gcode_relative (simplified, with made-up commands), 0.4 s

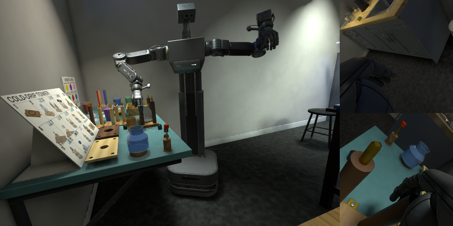R 494 -236 851, 2 0 -100, 91 41 2, 38, tips 12 14 105, 20 64 105, 6 65 105, -8 35 54, -19 34 48. L 354 445 1129, 0 0 -100, -100 0 0, 81, tips 13 10 103, 18 -89 104, 3 -90 105, -11 -90 102, -24 -88 86. Base. Camera 1310 140 1032, -94 -23 -24, -22 97 -7

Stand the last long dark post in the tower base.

T1 G91 G1 X0.0 Y-20.5 Z61.1 A0.1 B0.2 C-2.1 S38.3
T1 M100 (ring) 0.0 -1.1 1.9
T1 M100 (little) 0.3 -0.1 1.1
